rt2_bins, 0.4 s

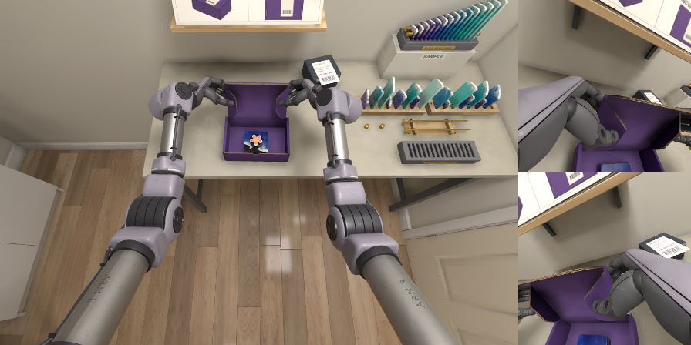R 731 -81 1024, 10 82 -56, 98 -19 -11, 34, tips 15 22 124, 23 72 125, 5 71 125, -13 70 122, -33 69 109. L 736 98 1024, 6 -83 -56, -98 -15 12, 38, tips 15 -17 124, 23 -70 125, 5 -70 125, -13 -70 122, -33 -70 110. Base. Head 0 69. Camera 216 0 1661, 36 0 -93, 0 -100 0

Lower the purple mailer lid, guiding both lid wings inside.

0 105 126 122 127 83 127 233 128 132 128 128 125 128 128 127 128 128 128 128 128 128 128 105 131 122 127 83 128 162 128 125 128 128 128 128 128 128 128 128 128 128 128 128 128 128 128 128 128 128
